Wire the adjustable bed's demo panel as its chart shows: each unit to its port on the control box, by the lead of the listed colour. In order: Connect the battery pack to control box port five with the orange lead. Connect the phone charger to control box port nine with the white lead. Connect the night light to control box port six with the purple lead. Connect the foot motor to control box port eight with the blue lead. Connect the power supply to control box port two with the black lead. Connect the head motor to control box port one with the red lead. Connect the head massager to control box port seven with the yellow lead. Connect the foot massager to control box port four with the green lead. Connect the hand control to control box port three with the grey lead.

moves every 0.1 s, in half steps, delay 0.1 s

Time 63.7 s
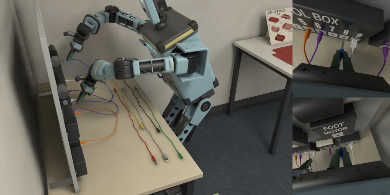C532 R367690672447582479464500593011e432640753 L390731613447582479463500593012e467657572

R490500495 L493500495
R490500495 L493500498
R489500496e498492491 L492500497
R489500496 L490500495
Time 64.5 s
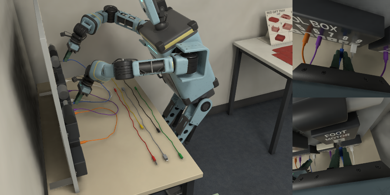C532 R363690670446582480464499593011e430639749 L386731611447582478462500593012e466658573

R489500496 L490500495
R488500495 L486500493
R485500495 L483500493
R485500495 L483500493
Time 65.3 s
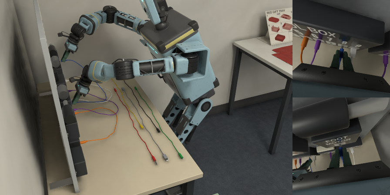C532 R360690669447583480464499593011e429639746 L383731610448583478462500593012e466660575

R474500491 L474500488
R476500491 L471500488
R478500493 L478500490
R479500492 L478500490
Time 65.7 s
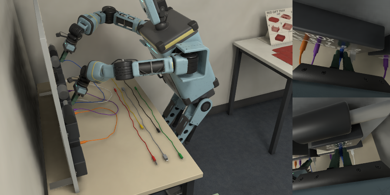C532 R358690668448583480464499593011e428639744 L381731609448583478462501593012e466660576

R478500493
hold
hold
R485500495498500504511 L483500493500500506511
R489500496 L489500496
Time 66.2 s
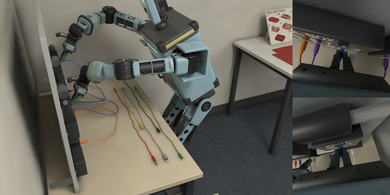C532 R358690668448583481464499593011e427639743 L381731609448583478462501593012e466661576

R499504501 L497500500
R501504499 L507504505
R504504499 L505500503
R507502502 L507498502500498500500
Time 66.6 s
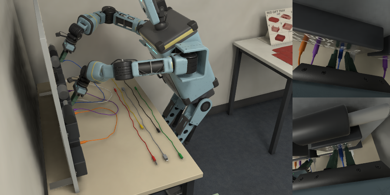C532 R357690668447582480464499593022e428639745 L380731609447582478462500593023e466660575

R519488510500504500500 L518488503500496500500
R536476519499508501500 L534476502500492500500
R566470535497518500500 L564462500500482500500
R590472554499528499500e538484555 L589460498501472499500
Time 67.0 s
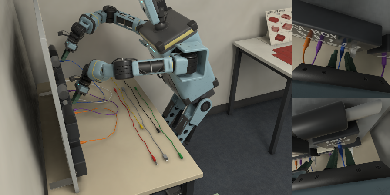C532 R361687670446582481466499594022e430638748 L384728610447582477459500591023e466657573

R596490567499536499500e540490558 L604468497501462499500
R592514577500544497500 L610484491499458499500
R572538588501548499500 L610494491499456499500
R555556598501548499500 L611504490500454497500
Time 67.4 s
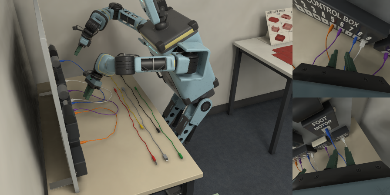C532 R381685684443582495492501600022e438637760 L406721609454582464438499578023e469649568

R537568606500548497500 L611506490500452497500
R523576611500548497500 L611510490499452499500
R519580612501548499500 L611512490499452499500
R517576610500546500500 L610512491499454499500e499500501
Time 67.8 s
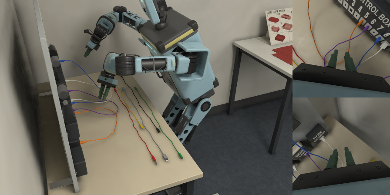C532 R390698707445582515527500596022e445646771 L430722607469582451415499552023e469649566

R526570605500544500500e546536540 L610512491500454497500e498484510
R540566603500546500500e550536539 L614512493500452497500e499474514
R554558597500544500500 L611510493499454499500e499486508
R568556595501542499500 L609514494499454499500e499510499
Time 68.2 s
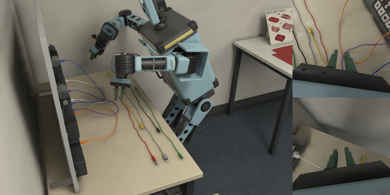C532 R397714730453582533559501581022e456656780 L454725605488582444402500520023e469647567

R585550590501542499500 L608518493501452499500e501524489
R595546584500542500500e583532536 L603520492501454499500
R589548576500542500500e573514529 L591526491500456497500
R575552570500538497500e557502519 L577532491500458497500
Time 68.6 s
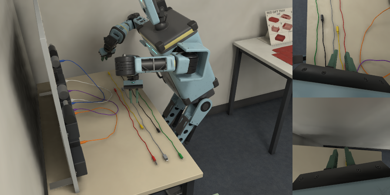C532 R414725750466582546581501558022e472664789 L477728603507582443401499487023e469650565

R545544551500530500500e533498511 L553528491499470499500
R521530532500520500500 L530518495499482499500
R508516515 L514508498
R501506504
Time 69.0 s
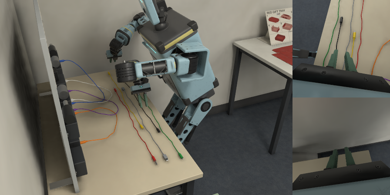C532 R426734762478582553593500538022e481664791 L489734602520582446407500464023e470656562

hold
hold
L500500500500498500500
B499504500
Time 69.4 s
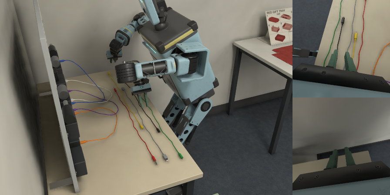C532 R426735762479582553593500537022e481664791 L490734602521582446407500463023e470657562

B499509500
B498516500
B498522501
B497526501
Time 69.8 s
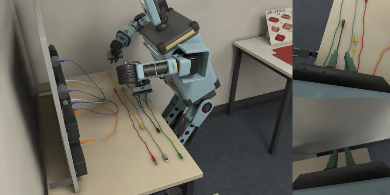C532 R428735758479582553593500537022e483664788 L492734597522582446407500462023e472657559

B497529500
B496532500
L500500500 B496534501
B496535501
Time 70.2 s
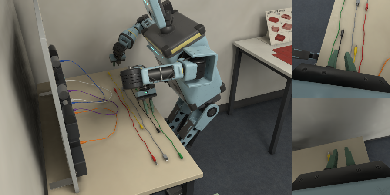C532 R434735746479582553593500537022e489664777 L499734585522582446407500462023e478657547

B497533500
B497530500
B497527501
B497523501
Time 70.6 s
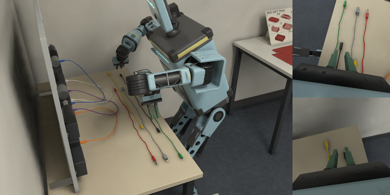C532 R441735733478582553593500538022e495664764 L505734572522582447407500462023e485657534

B498517500
B499511500
B500505500
hold
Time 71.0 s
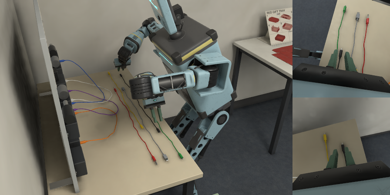C532 R444735726478582553593500538022e499664756 L509734566522582447407500462023e489657527

hold
hold
hold
R500512506 L500512497
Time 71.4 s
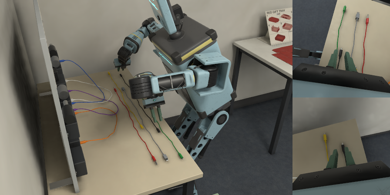C532 R444735727478582553593500538022e499664756 L509734567522582447407500462023e489657527

R498526513 L500526494
R497538518 L501540492
R499544520 L499548490
R499538514 L501540492
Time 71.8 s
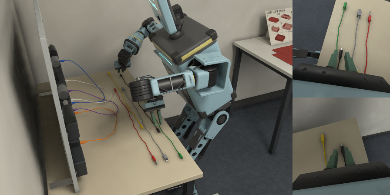C532 R443741730478582553593500538022e498664756 L509741565522582446407500462023e489660526

R498526507 L499526496501500501500
R500520503 L499520499
R501518501 L500518500
R500514500 L501514501
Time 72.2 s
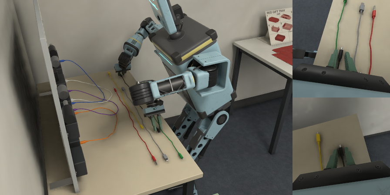C532 R443747731478582553593500538022e496664755 L509747564522582447407500462023e489665526

R500510500 L500510500
R500508500
hold
hold
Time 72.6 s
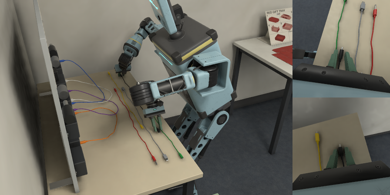C532 R443748731478582554593500538022e495664755 L509748564522582447407500462022e489666526

hold
hold
R500506500e494496500
R500504500497500500478 L500508500501500501478
hold
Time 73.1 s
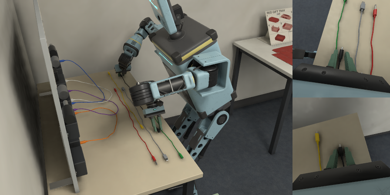C532 R443748731478582554593500538022e494663755 L509748564522582447407500462022e489666526

R496504498499500501500
hold
R494500500 L492504497
R493486495 L489490496
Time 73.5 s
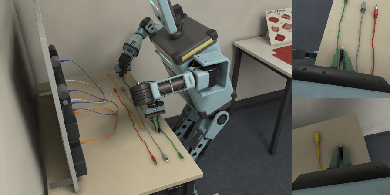C532 R444748731479582554593500537011e494663755 L510748564523582447407501462011e489666526

R491466490500498500500 L485470495
R484440479500496500500 L481442493
R478420466500494500500 L472420490500502500500
R465414448500490500500 L457414482499506499500
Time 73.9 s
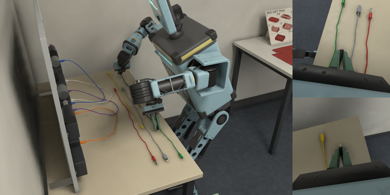C532 R441741729478582553592500539011e496662755 L506741563521582447407500462011e490660524

R451416429500488500500 L444414472499510499500
R449426412501488499500 L440424465500512500500e524434473
R455434401501488499500 L440434459500516500500e527426479
R468442392501486501500 L443444454499520499500e528426483
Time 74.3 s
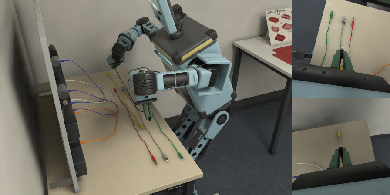C532 R432723714473582551588500547011e485661751 L495722558518582446405500469011e494646518

R480446381500482500500 L445450450499524501500e534440475
R488454377500482500500e405478426 L448458447499528501500
R491456378500482500500e409470412 L451462445500528500500
R491456375500482500500e417452406 L450460446500528500500
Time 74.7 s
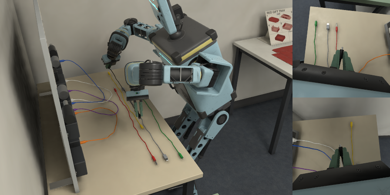C532 R427711689467582547582500557011e463658737 L483711547508582443401500486011e501633513

R492462373499480499500e427432393 L452464446500530500500
R492468371499474499500 L454470445499534501500
R495476371500468500500 L458480444499536501500
R497486367499462501500 L461486444499540501500
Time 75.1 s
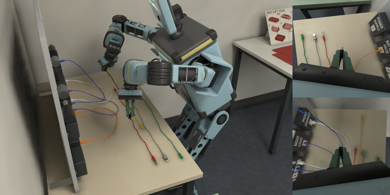C532 R425703661460582541572500570011e447646714 L473704535495582443400501509011e510629504

R496494365500456500500 L465496443500544500500
R496500362500454500500e487436392 L467500441500544500500e556518448
R497502364499454501500e495440395 L468502443500544500500
R497500364499452501500e494480409 L468502443500546500500
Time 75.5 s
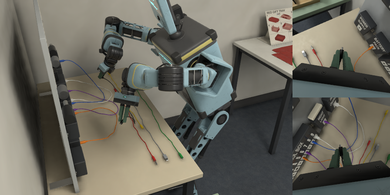C532 R424701631450582527547499588011e440638690 L464702522478582447408501540011e521630494

R497504364499450499500e495500416 L467504444500546503500
R494506364499450501500e496512420 L465504445500546503500
R491512363499452501500e496526423 L464510444500544500500
R483526369500450500500 L455520443500544500500
